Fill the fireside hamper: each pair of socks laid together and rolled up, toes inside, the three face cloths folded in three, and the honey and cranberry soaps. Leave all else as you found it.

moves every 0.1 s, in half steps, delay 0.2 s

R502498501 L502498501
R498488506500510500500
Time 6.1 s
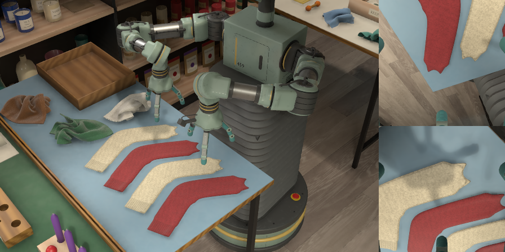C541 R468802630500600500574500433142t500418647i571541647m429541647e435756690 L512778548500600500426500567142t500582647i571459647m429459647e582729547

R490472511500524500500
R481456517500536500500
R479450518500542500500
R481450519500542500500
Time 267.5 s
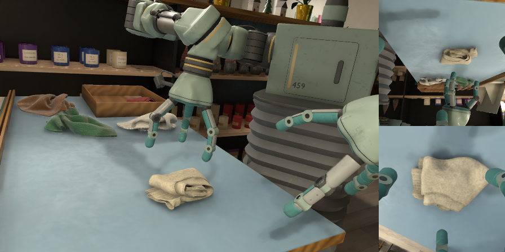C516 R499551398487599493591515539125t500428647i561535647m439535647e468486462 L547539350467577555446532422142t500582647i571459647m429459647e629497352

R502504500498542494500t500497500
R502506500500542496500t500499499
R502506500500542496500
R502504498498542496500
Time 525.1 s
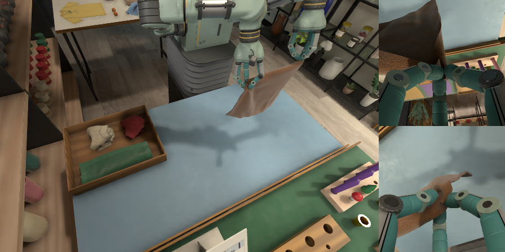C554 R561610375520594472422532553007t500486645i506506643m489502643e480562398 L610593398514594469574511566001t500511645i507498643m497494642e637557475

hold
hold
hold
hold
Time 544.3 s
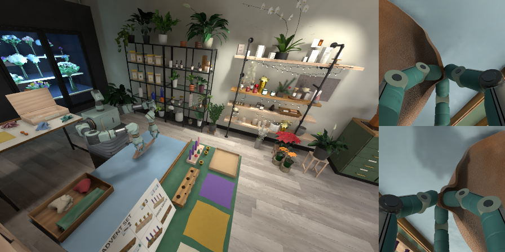C531 R402718498518598492488510599006t500488644i508505643m490505643e333661462 L424718552518598493578490561004t500511645i508496643m491496644e400657625

R496422501496500490500 L497422500497500489500
R496422501496500490500 L496422501496500490500
R497424500496500490500 L497422500496500490500
R503426497497500492500 L503428497497500492500
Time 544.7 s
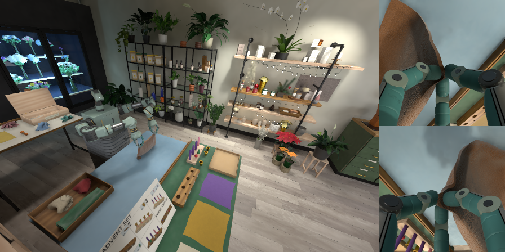C531 R402705498524596490488513598006t500488644i508505643m490505643e331653462 L424705551524597491577487562004t500511645i508496643m491496644e397649626

R508432497497500492500 L510432496497500492500
R514434494497500492500 L514434494497500492500i486508491
R514434494496500493500 L514434494497500492500
R514434494496500493500m515492491 L513434493497500492500
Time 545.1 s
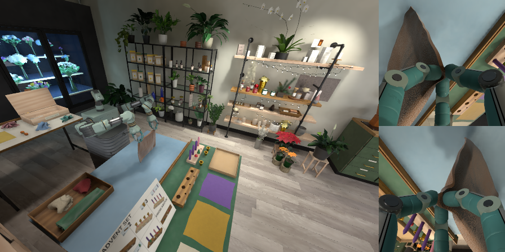C531 R403691497530595488489516598006t500488644i508505643m490505643e328646464 L425692551529595489577484562004t500511645i508496643m491496644e394642627

R511436494497500494500 L511438494
R507456496 L507456496499500496500
R501478499500500497500
Rt500511495 L500494500
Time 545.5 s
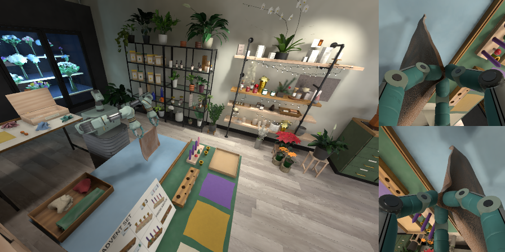C531 R406680496534593486490518598006t500488644i508505643m490505644e328640467 L428680550534593487576481562004t500511645i508496643m491496644e391636625

hold
Ri487492492
R497496500
hold
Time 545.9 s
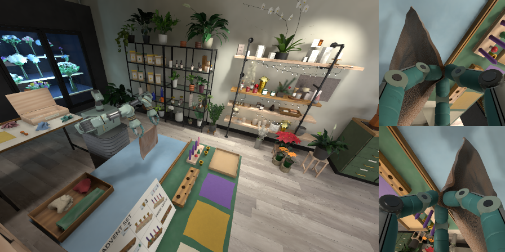C531 R406678496535593486490518598006t500488644i509505643m490505644e327638468 L429678549534593487576481562004t500511645i508496643m491496644e391635624

hold
L496498501
hold
hold
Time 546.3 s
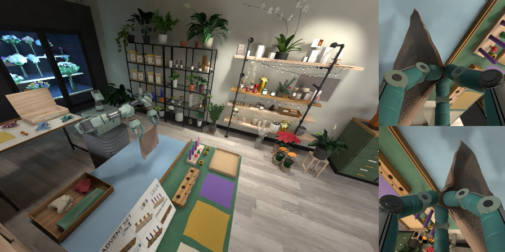C531 R406677496535593486490518598006t500488644i508505643m490505644e327638468 L429678549535593487576481562004t500511645i508496643m491496644e391635624

hold
R504518499 L504516499
R511538497 L511536497
R518554493 L517552494497500500500
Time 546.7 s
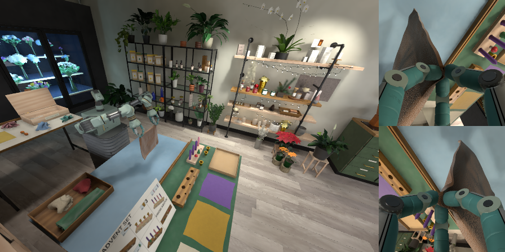C531 R406678496535593486490518598006t500488644i508505643m490505644e327638468 L429678550535593487576481562004t500511645i508496643m491496644e391635625

R518556493 L516556496
R504554499 L504552499
R487550504499500499500 L489548506
R472542509 L472542512
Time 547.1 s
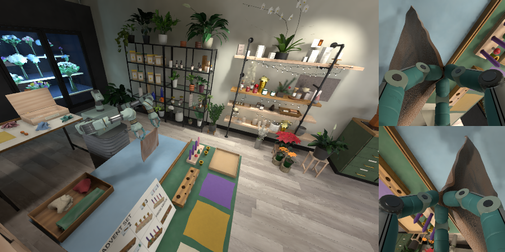C531 R410686495535593486490518598006t500488644i508505643m490505644e330644467 L432686548534593486576482563004t500511645i508496643m491496644e393640625

R463536514 L463536514
R459534516 L459534516
R459534516 L459534516
R456538516500500503500 L455538517501500501500
